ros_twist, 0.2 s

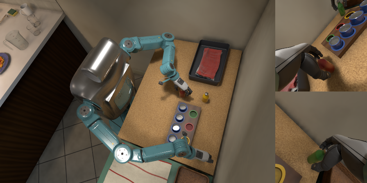R 729 -174 866, 3 0 -100, 99 12 3, 64, tips 15 7 124, 21 86 125, 4 86 125. L 497 170 866, 2 0 -100, -99 14 -2, 62, tips 15 -8 124, 21 -85 126, 4 -86 126. Base. Camera 667 -333 1984, -36 31 -88, 88 43 -21

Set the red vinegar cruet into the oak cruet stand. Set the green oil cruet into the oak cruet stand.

right_twist: {linear: {x: 0.000, y: 0.000, z: -0.006}, angular: {x: 0.00, y: 0.00, z: 0.00}}
right_gripper: {position: 0.064}
right_thumb: {thumb_x: 0.000, thumb_y: 0.000, thumb_z: 0.000}
right_index: {index_x: 0.000, index_y: 0.000, index_z: 0.000}
right_middle: {middle_x: 0.000, middle_y: 0.000, middle_z: 0.000}
left_twist: {linear: {x: 0.000, y: -0.001, z: -0.010}, angular: {x: 0.00, y: 0.00, z: 0.00}}
left_gripper: {position: 0.062}
left_thumb: {thumb_x: 0.000, thumb_y: 0.000, thumb_z: 0.000}
left_index: {index_x: 0.000, index_y: 0.000, index_z: 0.000}
left_middle: {middle_x: 0.000, middle_y: 0.000, middle_z: 0.000}
cmd_vel: {linear: {x: 0.000, y: 0.000}, angular: {z: 0.00}}
